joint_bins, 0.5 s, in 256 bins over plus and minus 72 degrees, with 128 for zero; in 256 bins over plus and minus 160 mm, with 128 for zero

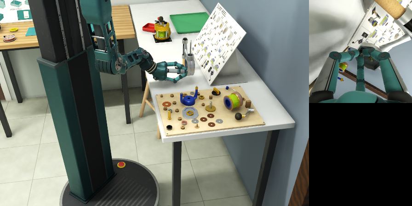R joints -100 0 77 -41 -61 70, 195 424 60, 73 67 -16, 7 16 99, 10, tips 0 -13 150, 13 7 152, -11 6 151. Torso joints 745. Base. Camera 909 -819 883, -48 66 -57, 82 57 -3

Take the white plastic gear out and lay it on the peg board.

129 128 134 137 122 119 36 128 126 129 128 128 128 128 128 128 128 128 128 128
